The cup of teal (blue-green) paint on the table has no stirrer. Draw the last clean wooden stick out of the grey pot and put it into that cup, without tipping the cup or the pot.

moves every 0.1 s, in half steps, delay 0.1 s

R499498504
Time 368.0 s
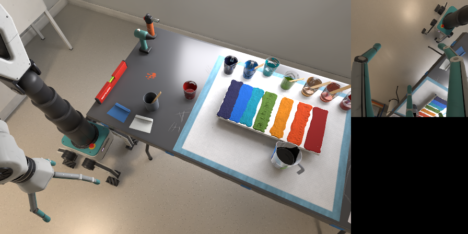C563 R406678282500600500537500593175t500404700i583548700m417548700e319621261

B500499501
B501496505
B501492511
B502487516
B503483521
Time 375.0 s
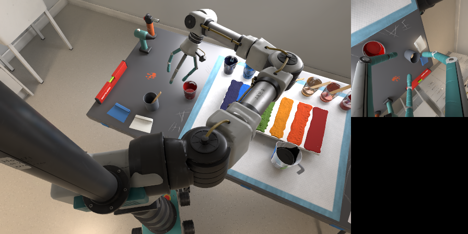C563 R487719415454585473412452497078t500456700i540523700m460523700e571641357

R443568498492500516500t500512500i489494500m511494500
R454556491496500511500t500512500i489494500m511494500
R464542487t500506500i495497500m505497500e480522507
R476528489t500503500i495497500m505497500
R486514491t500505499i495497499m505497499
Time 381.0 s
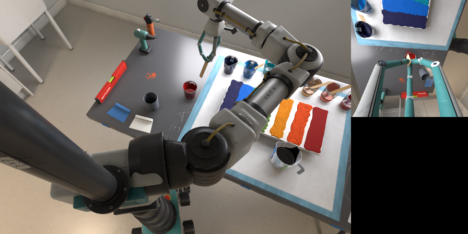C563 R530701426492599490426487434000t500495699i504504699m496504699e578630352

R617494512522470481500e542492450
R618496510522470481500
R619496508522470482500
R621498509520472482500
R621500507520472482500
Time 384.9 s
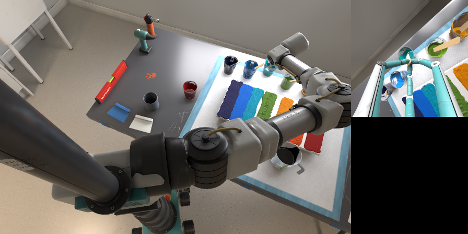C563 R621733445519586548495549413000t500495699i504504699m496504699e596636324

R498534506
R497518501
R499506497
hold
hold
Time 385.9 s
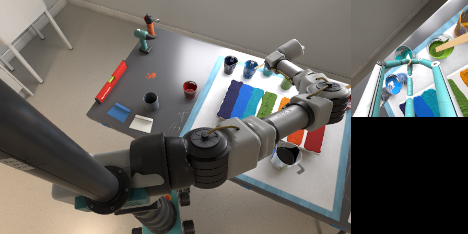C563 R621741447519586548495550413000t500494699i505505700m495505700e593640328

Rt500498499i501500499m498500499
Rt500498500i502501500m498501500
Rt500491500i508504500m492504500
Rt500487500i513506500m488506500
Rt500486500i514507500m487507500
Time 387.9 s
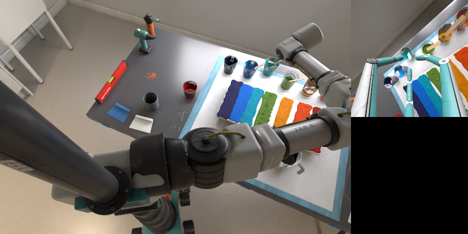C563 R620709433519585548495550414039t500474699i523514699m478513699e602627307

hold
hold
hold
hold
hold
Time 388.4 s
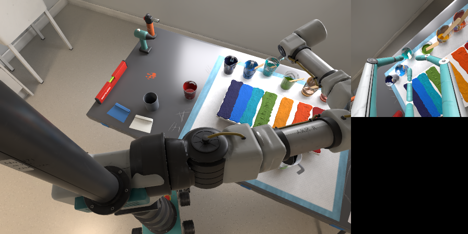C563 R620706432519586548495550413039t500474699i523514699m478513699e602626306

hold
hold
hold
hold
hold
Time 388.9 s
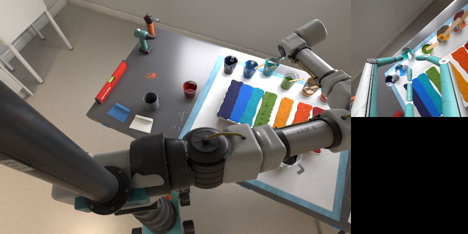C563 R620706432519586548495550413039t500474699i523514699m478513699e602626306

hold
hold
hold
hold
hold
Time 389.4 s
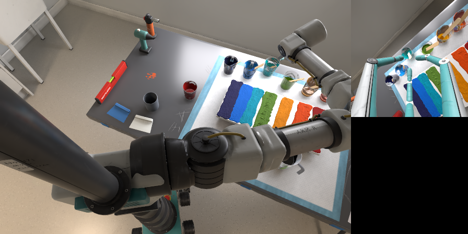C563 R620706432519586548495550413039t500474699i523514699m478513699e602626306

hold
hold
hold
hold
hold
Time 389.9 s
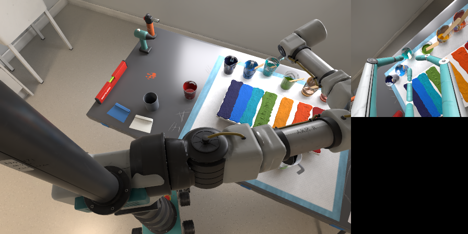C563 R620706432519586548495550413039t500474699i523514699m478513699e602626306

done
